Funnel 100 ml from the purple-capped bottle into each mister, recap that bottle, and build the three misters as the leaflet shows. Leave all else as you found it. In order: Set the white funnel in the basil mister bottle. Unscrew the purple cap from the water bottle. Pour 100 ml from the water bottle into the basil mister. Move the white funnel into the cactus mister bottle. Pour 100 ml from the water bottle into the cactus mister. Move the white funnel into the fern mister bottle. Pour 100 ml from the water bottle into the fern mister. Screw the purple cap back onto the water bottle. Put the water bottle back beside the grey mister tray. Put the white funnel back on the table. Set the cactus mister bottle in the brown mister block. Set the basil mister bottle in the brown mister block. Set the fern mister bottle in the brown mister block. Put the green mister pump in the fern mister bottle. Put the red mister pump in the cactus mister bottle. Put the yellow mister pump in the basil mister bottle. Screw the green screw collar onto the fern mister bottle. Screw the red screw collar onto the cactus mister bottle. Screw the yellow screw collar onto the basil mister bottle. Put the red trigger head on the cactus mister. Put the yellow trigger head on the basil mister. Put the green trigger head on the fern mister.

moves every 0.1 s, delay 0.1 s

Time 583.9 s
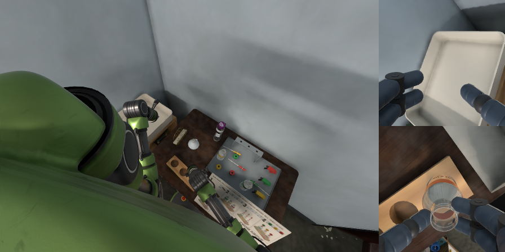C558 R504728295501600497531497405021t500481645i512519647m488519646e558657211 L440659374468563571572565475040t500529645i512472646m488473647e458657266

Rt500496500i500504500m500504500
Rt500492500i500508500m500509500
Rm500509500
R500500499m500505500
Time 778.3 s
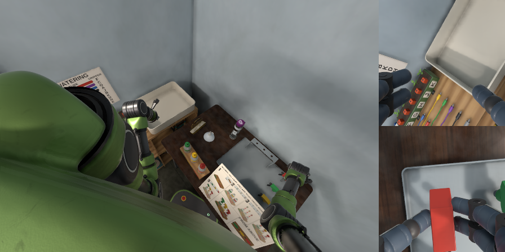C558 R657738298513598484422500438017t500483644i512517646m488517646e578651242 L439659374468563571572565475066t500542645i512459647m488459646e458657266

R465475506493504503500
R443476511490506504500
R426480515488508505500
R415484518488508505500
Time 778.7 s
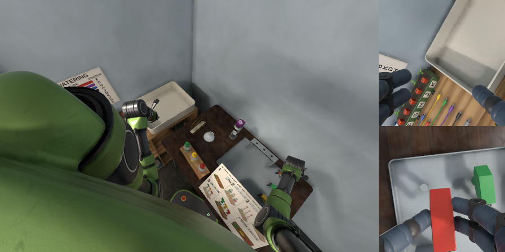C558 R643730301508596474419492442017t500483644i512517646m488517646e571653240 L439659374468563571572565475066t500542645i512459647m488459646e458657266

R410487520488508505500t500522490m500479491
R409488521489507505500
R408489521491507504500
R408488520493506503500
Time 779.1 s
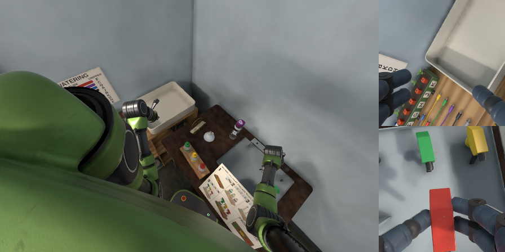C558 R618727306502593464415483450017t500483644i512517646m488516646e565654241 L439659374468563571572565475066t500542645i512459647m488459646e458657266

R408487520494505503500
R408484519
R408483519497503502500
R408480518499502501500
